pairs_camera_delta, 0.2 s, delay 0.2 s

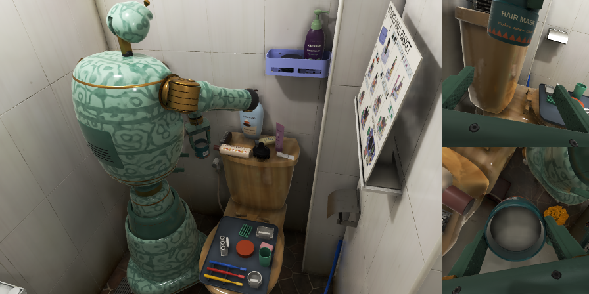R -98 -15 1518, 13 84 53, -90 33 -30, 74. L -187 78 1579, 99 1 -13, -11 61 -79, 106. Base. Camera 1228, -7 -80 -60

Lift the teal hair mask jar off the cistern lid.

R: position x=-29 y=+61 z=+31 rotation rx=-1.6 ry=+10.8 rz=+8.2 grip=-10 | L: position x=+0 y=+0 z=+0 rotation rx=+0.0 ry=+0.2 rz=+0.0
